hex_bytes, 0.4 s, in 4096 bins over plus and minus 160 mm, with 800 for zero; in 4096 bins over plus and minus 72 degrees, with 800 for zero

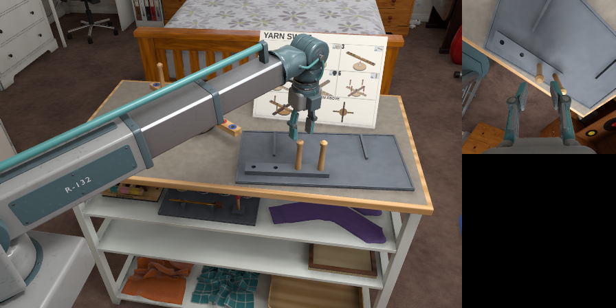R 166 618 864, 0 100 0, 87 0 49, 42. Base. Camera 778, -2 62 78, 100 4 0

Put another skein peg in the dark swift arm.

81081694F80080080090B800800800
